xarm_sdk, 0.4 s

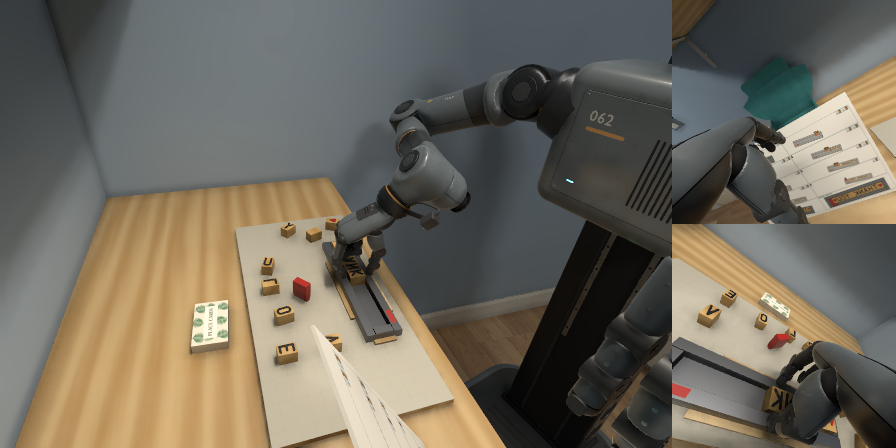R 450 -237 45, -1 -1 -100, 89 -46 -1, 21, tips 17 20 124, 26 71 125, 6 44 64, -13 42 58. L 558 211 340, 0 0 -100, -100 0 0, 96, tips 17 13 122, 29 -106 123, 6 -107 125, -18 -107 121. Base. Camera 794 233 509, -45 -72 -53, -86 51 4
right.set_servo_cartesian([449.8, -237.4, 45.0, -179.5, 0.6, 62.5])
right.set_gripper_position(184)
right.move_thumb(16.5, 20.0, 123.6)
right.move_index(25.7, 70.8, 125.1)
right.move_middle(5.6, 43.8, 64.5)
right.move_ring(-13.4, 41.5, 58.0)
left.set_servo_cartesian([558.3, 210.6, 340.3, 180.0, 0.0, -90.0])
left.set_gripper_position(850)
left.move_thumb(16.9, 12.7, 121.9)
left.move_index(29.1, -106.0, 123.5)
left.move_middle(5.6, -106.9, 124.6)
left.move_ring(-18.0, -107.0, 121.0)
base.move(0.0, 0.0, 0.0)

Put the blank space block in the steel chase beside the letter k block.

right.set_servo_cartesian([449.3, -246.6, 53.6, -179.5, 0.6, 63.7])
right.set_gripper_position(196)
right.move_thumb(16.5, 19.8, 123.6)
right.move_index(25.4, 73.2, 125.1)
right.move_middle(5.6, 43.7, 74.2)
right.move_ring(-13.3, 40.4, 65.8)
left.set_servo_cartesian([558.5, 210.6, 340.5, 180.0, 0.0, -90.0])
